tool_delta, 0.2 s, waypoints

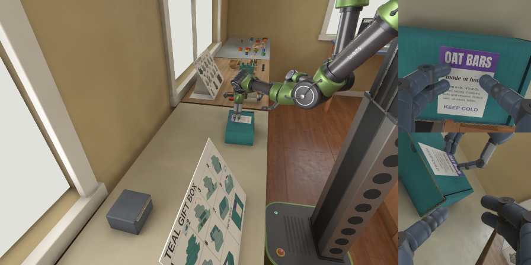R 352 578 1138, -95 25 -21, -32 -81 49, 40, tips 0 -29 146, 12 28 146, -12 28 147. L 192 599 1040, -3 100 1, 19 0 98, 34, tips 0 27 145, 12 -25 147, -12 -25 147. Base. Camera 1554, -2 57 82, 100 3 0

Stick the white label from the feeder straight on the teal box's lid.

R499500500500501500499t500500500i500500500m500500500 L510499516499500500501t500500500i500500500m500500500 B500500500
